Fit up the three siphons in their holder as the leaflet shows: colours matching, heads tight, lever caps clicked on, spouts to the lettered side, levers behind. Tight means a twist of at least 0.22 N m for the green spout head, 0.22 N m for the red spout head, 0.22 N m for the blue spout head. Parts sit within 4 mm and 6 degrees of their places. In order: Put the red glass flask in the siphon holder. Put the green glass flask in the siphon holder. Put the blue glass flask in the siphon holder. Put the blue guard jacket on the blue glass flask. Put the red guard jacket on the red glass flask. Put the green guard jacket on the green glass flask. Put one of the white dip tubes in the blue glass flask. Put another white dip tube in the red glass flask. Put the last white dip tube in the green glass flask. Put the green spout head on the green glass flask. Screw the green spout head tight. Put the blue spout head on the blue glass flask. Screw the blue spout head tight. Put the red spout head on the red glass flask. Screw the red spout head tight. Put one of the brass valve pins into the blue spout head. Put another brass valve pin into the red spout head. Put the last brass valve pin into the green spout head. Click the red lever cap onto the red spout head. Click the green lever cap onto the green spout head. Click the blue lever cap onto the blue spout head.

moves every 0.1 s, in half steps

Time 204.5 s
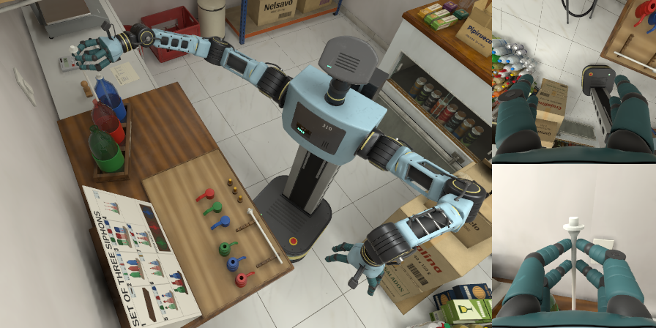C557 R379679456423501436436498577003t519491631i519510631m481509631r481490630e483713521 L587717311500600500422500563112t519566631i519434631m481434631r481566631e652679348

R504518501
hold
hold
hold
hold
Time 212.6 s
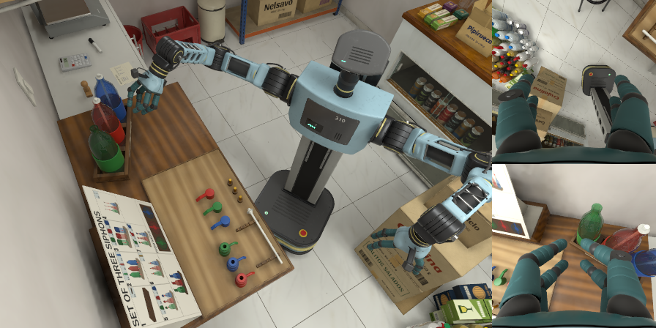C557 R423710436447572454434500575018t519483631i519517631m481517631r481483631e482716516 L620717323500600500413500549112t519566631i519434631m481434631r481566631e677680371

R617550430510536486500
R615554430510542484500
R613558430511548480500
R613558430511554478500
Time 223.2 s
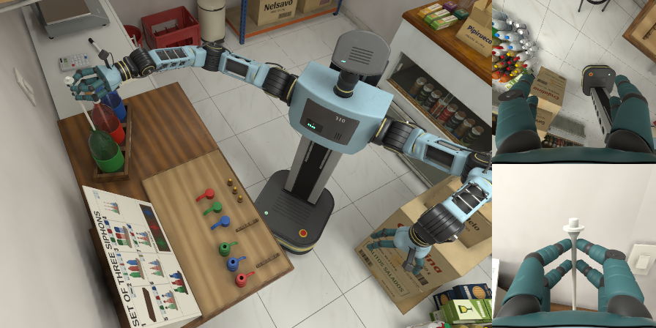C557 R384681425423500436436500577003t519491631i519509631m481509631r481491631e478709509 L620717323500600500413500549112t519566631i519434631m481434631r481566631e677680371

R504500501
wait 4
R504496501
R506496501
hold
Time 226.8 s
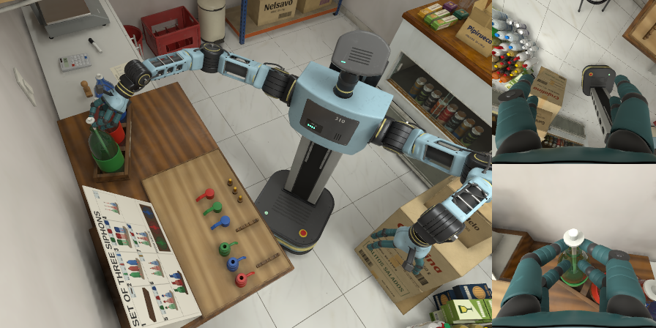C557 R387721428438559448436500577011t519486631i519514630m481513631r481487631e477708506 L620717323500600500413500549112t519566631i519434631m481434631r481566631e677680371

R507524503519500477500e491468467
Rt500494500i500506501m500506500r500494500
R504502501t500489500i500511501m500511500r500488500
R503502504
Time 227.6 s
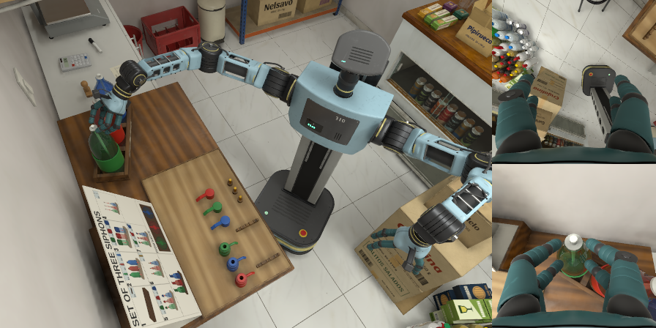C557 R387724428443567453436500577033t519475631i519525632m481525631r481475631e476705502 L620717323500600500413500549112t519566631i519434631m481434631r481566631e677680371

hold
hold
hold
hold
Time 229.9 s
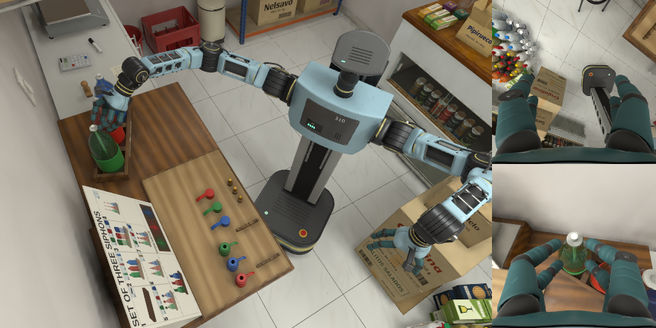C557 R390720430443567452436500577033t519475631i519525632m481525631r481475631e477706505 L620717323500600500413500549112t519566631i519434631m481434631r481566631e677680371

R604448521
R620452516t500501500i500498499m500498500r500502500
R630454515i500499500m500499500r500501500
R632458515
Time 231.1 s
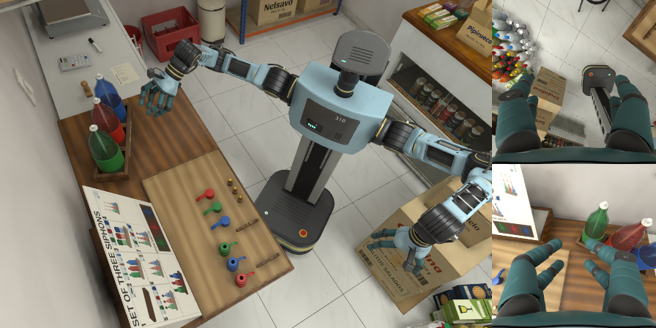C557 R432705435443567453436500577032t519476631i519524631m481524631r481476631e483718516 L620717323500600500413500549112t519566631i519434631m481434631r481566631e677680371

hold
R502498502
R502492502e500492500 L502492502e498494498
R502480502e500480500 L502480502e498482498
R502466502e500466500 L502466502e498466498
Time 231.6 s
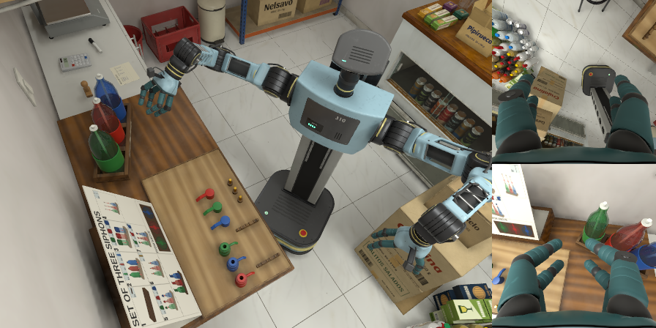C557 R432704435443567453436500577032t519476631i519524631m481524631r481476631e483717516 L620716323500600500413500549112t519566631i519434631m481434631r481566631e677679371

R502450502e500452498 L502450502e498452498
R502436502e497440496 L502438502e496442501
R502432502e497438496 L502434502e496440501
R502434502e497438496 L502434502e496440499
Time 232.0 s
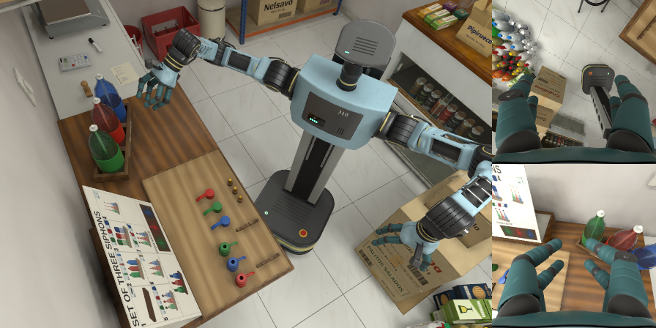C557 R432695435443567452436500577032t519476631i519524631m481524631r481476631e482709516 L620707323500600500413500549112t519566631i519434631m481434631r481566631e677671371

R502438502e500440498 L502438502e498442498
R502442502e500440500 L502442502e498442498
R502442502e500442500 L502444502e498442500
R502444502e500444500 L502444502e498444500
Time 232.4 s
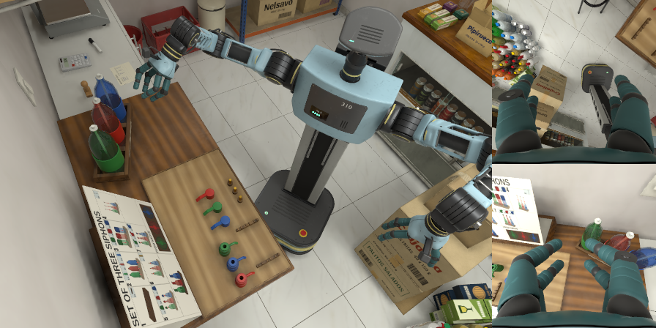C557 R432686435443567453436500577032t519476631i519524631m481524631r481476631e482699515 L620697323500600500413500549112t519566631i519434631m481434631r481566631e677661371

R502444502e500444500 L502444502e498446498
R502446502e500446500 L502446502e498446498
R502444502e500446500 L502446502e498446498
R502444502e500446500 L502446502e498446498
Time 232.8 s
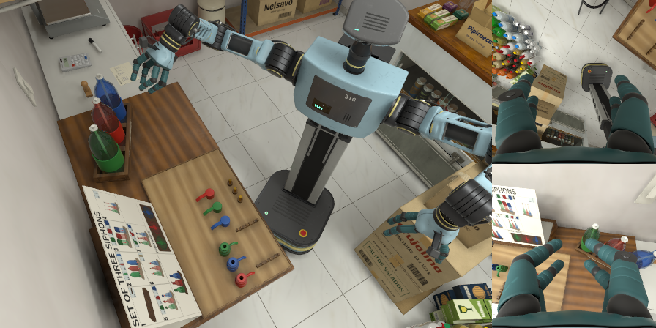C557 R432677435443567453436500577032t519476631i519524631m481524631r481476631e482690515 L620689323500600500413500549112t519566631i519434631m481434631r481566631e677652371

R502444502e500444500 L502444502e498446498
R502448502e500446500 L502448502e500446498
R502456502e503452504 L502458502e502448498
R502470502e503466504 L502472502e502462500
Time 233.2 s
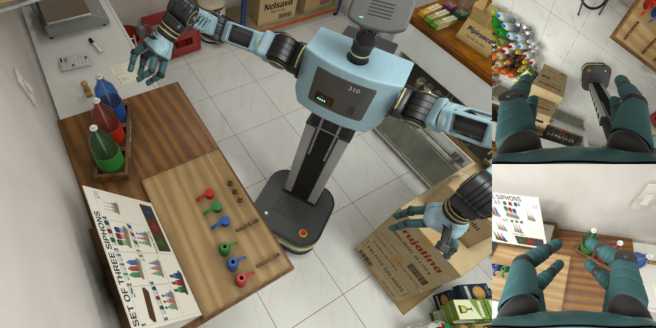C557 R432668435443567452436500577032t519476631i519524631m481524631r481476631e482682516 L620680323500600500413500549112t519566631i519434631m481434631r481566631e677644371

hold
hold
R502496502
hold
hold
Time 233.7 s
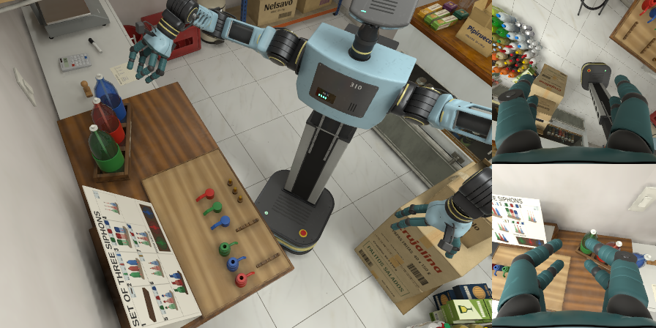C557 R432667435443567453436500577032t519476631i519524631m481524631r481476631e483679516 L620679323500600500413500549112t519566631i519434631m481434631r481566631e677641371

B503498501
B511493506
B522486512
B533479518
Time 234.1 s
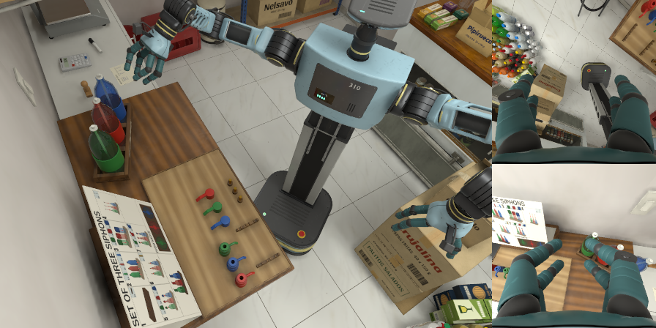C557 R429666430443566451435500576032t519476631i519524631m481524631r481476631e477679511 L619678322499600500412500547112t519566631i519434631m481434631r481566631e674641370

B542473522
B548469526
B551468527
B550468527
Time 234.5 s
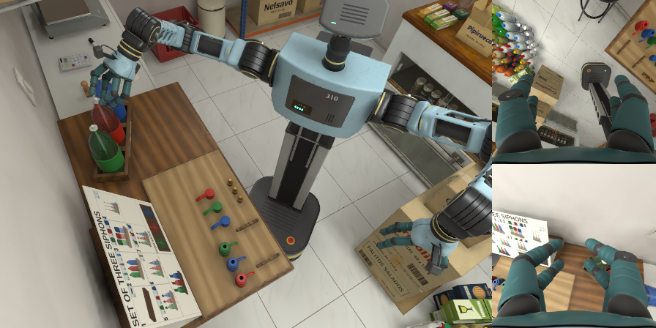C557 R409667404448567448429500571032t519476631i519524631m481524631r481476631e453679490 L607679311500600500409500540112t519566631i519434631m481434631r481566631e660641364

B547470526
L509498507 B541474523
B533479518
B522486512
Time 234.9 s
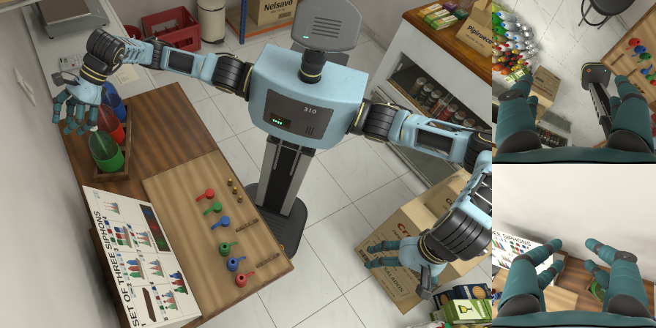C557 R396667383451567444425500566032t519476631i519524631m481524631r481476631e433680470 L599679302500600501406500535112t519566631i519434631m481434631r481566631e648641358

B510493505
hold
hold
hold
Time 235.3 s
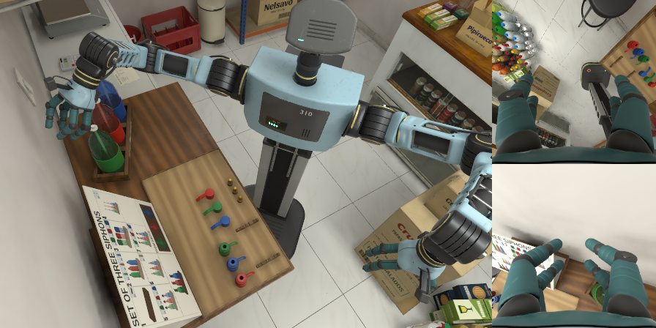C557 R394666379452567443424500565032t519476631i519524631m481524631r481476631e430680467 L599678301500600500406500533112t519566631i519434631m481434631r481566631e647641358

hold
hold
hold
hold
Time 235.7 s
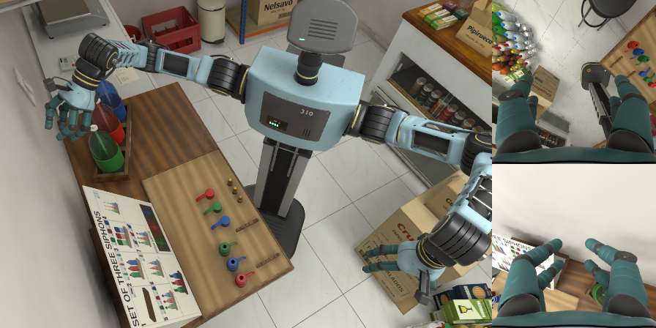C557 R394667378452567444424500565032t519476631i519524631m481524631r481476631e430679467 L598679299500600501406500533112t519566631i519434631m481434631r481566631e646641357

hold
hold
hold
hold
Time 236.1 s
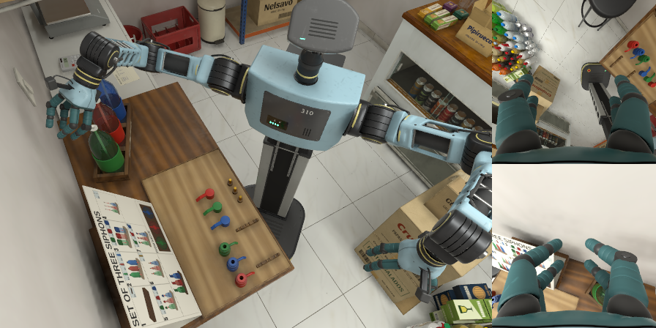C557 R394666378452567443424500565032t519476631i519524631m481524631r481476631e430679467 L598678300500600500406500533112t519566631i519434631m481434631r481566631e646641357

hold
hold
hold
R504498499500504498500
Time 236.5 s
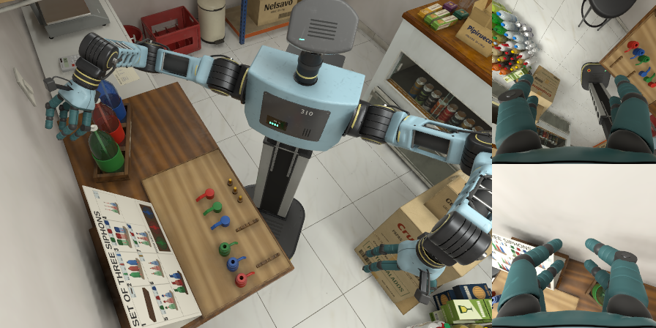C557 R394667378452567444424500565032t519476631i519524631m481524631r481476631e430679467 L598679300500600500406500533112t519566631i519434631m481434631r481566631e646641357

R509500491499510496500
R513504476500518490500
R522510458500526486500
R533520438499536482500
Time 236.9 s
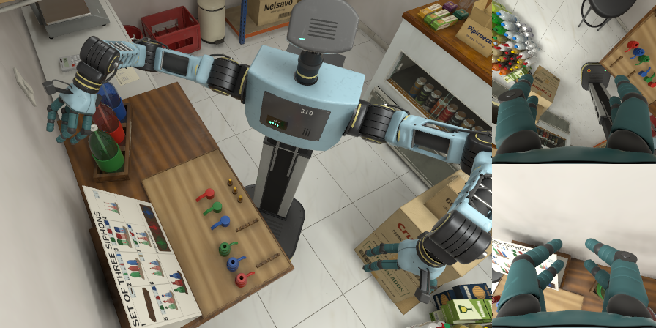C557 R395667376451569447428502570032t519476631i519524631m481524631r481476631e429675464 L598678300500600500406500533112t519566631i519434631m481434631r481566631e646641357

R549532420499542478500
R568550401496548472500e482432410
R590574383491552469500e486446383
R618608371488556463500e491474360
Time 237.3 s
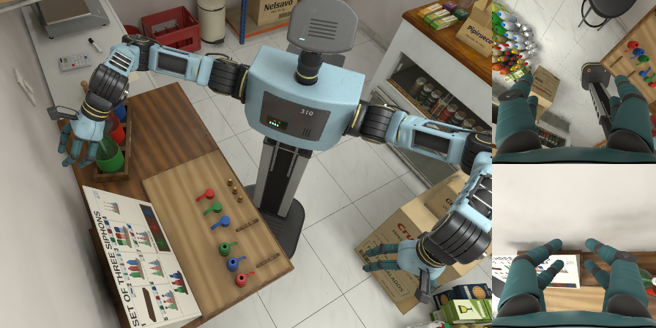C557 R404675360448576460452512587032t519476631i519524631m481524631r481476631e426664452 L598678300500600500406500533112t519566631i519434631m481434631r481566631e646641357

R646640367488558457500e500502340
R672668377487562453500e511534334
R697690397488566447500e526566334
R717702425489568443500e542598348
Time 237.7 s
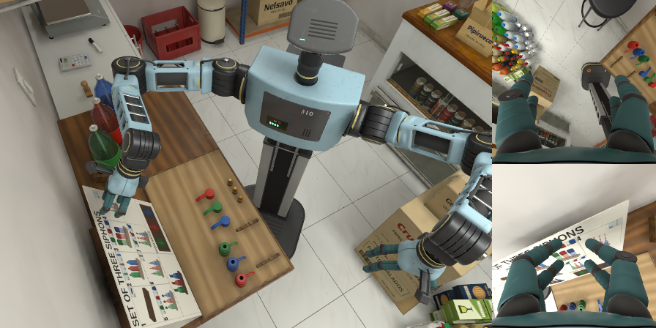C557 R425696341454584470483525595032t519476631i519524631m481524631r481476631e427667426 L598679300500600500406500533112t519566631i519434631m481434631r481566631e646641357

R730704457495572440500e556616364
R733694487501572441500e568630389
R724674513505572443500e576634414
R709648531510570448500e580630439
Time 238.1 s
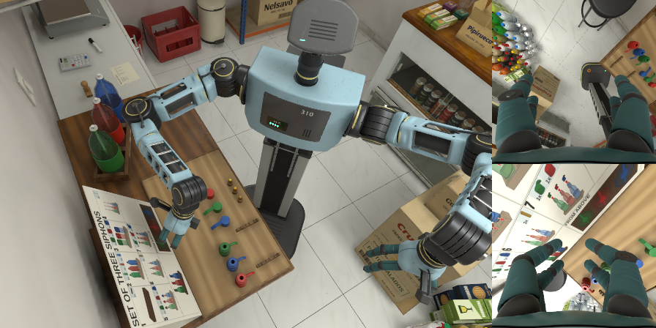C557 R467732334476596485535523591032t519476631i519524631m481524631r481476631e437687406 L598679300500600500406500533112t519566631i519434631m481434631r481566631e647641357

R684620541513564454500e577616460
R654590543514556461500e569598477
R617564539514544472500e555574488
R579540530511530480500e540550494
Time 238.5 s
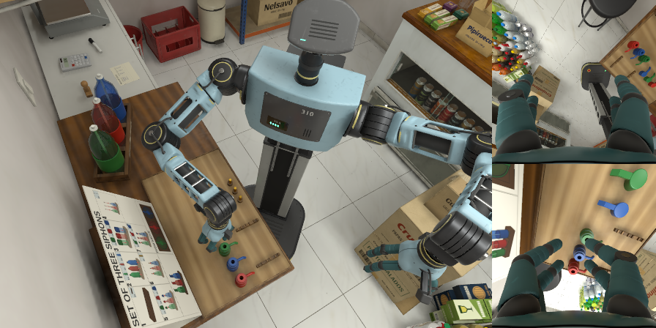C557 R492748339494600496564507577032t519476631i519524631m481524631r481476631e448704401 L599679300500600500406500533112t519566631i519434631m481434631r481566631e647641357

R543520518
R518508509
R505502505500502498500
hold
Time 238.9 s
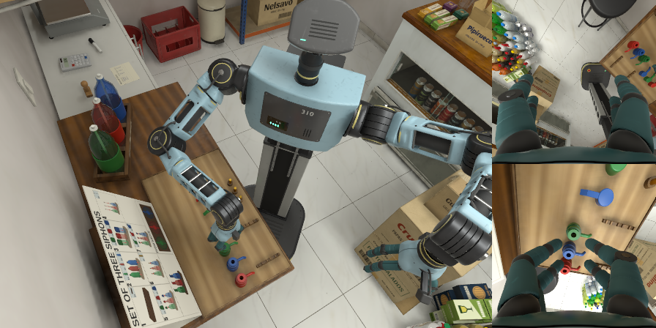C557 R500752342500600500571500570032t519476631i519524631m481524631r481476631e451707400 L598679300500600500406500533112t519566631i519434631m481434631r481566631e646641357

hold
R498498502
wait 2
R496500503
R494500503
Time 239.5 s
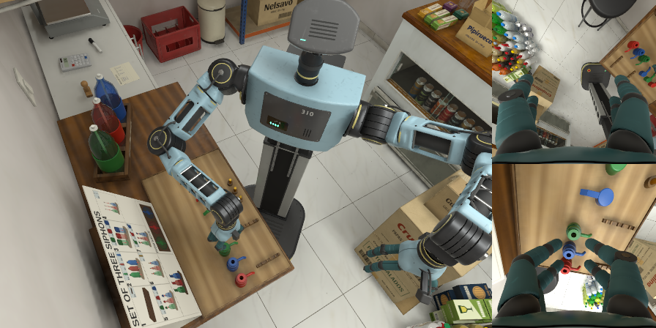C557 R500752342500600500572500570032t519476631i519524631m481524631r481476631e451707400 L598679300500600500406500533112t519566631i519434631m481434631r481566631e646641357

hold
hold
hold
R498520502
R498546502
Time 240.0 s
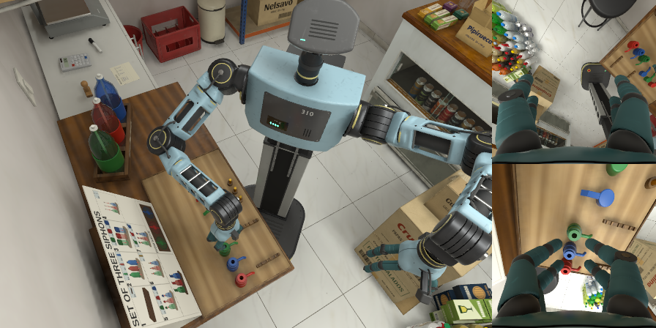C557 R499753342500600500572500570032t519476631i519524631m481524631r481476631e451707401 L598679300500600500406500533112t519566631i519434631m481434631r481566631e646641357

R498574502500502500500
R499594504
R501598504
R501596504
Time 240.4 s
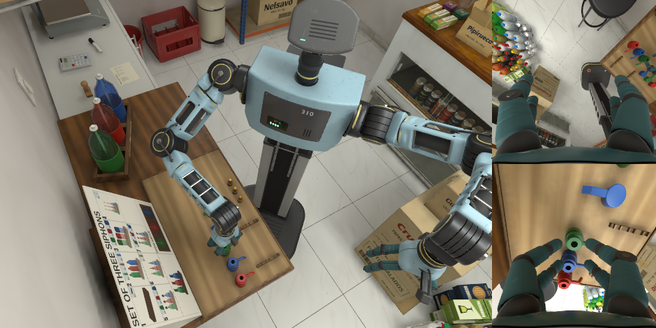C557 R499766342500600501572500569032t519476631i519524631m481524631r481476631e452711403 L598679300500600500406500533112t519566631i519434631m481434631r481566631e646641357

R499578504
R498560502t500505500i500494500m500495500r500505500
R498536502
R498520502t500505500i500494500m500495500r500505500
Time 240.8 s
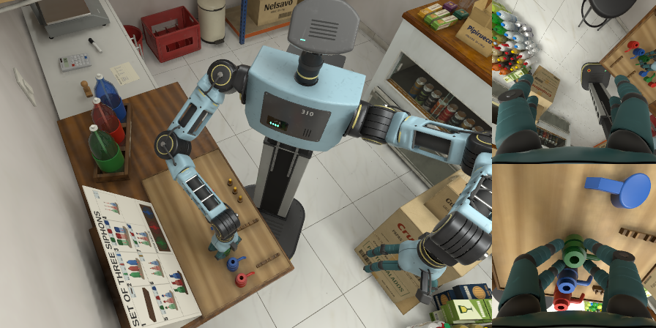C557 R499777342500600501572500569024t519480631i519520632m481521631r481479631e454714404 L598679300500600500406500533112t519566631i519434631m481434631r481566631e647641357

Rt500505500i500494500m500495500r500505500
Rt500505500i500494500m500495500r500505500
Rt500505500i500494500m500495500r500505500
Rt500501500i500493499m500501500r500505500
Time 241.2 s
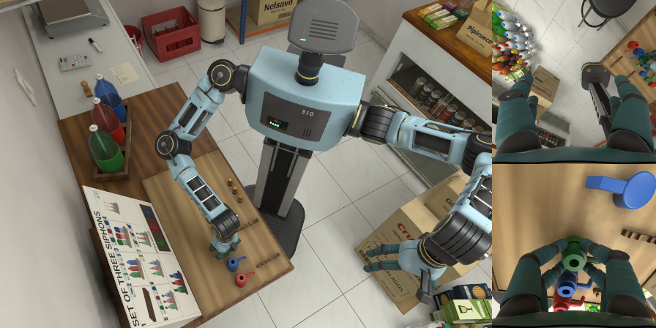C557 R499778342500600500572500569015t519484631i519515632m481517631r481484631e455715404 L599679300500600500406500533112t519566631i519434631m481434631r481566631e646641357

Rt500499500i500493499m500501500r500506500
Rt500501500i500497499m500498500r500502500
Rt500513495i500482491m500481492r500517492
Rt500523488i500467479m500466481r500532480
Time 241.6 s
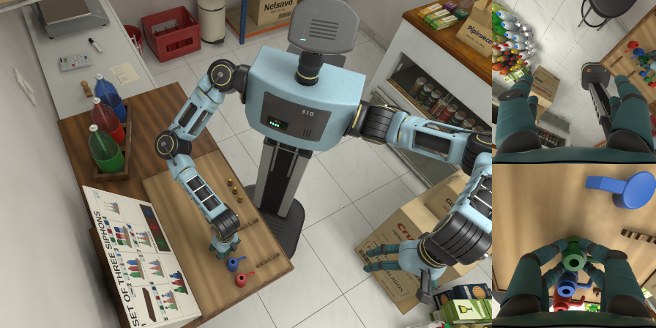C557 R499778342500600500572500569011t519486631i519513632m481515631r481486632e454715404 L599679300500600500406500533112t519566631i519434631m481434631r481566631e646641357

Rt500525486i500463475m500464477r500536476
Rt500519490i500468480m500471483r500531481
Rm500471483r500530482
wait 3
R500502502
hold
Rt498520490i500466479m500469481r500532480
